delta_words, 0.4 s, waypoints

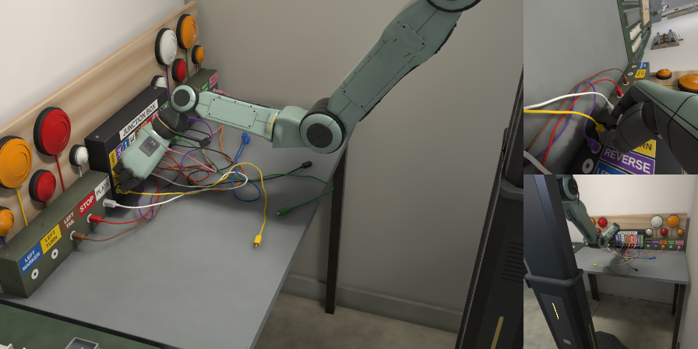R -342 810 1247, -56 76 34, -39 13 -91, 5, tips 21 39 149, 21 72 149, 8 54 76, -13 51 68. Base. Camera 880, -1 54 84, 100 1 0

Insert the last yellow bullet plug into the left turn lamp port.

R right 113 up 18 near 80 ccw 18 open 5t499497500i499505502m500499512r500497511 B500500500
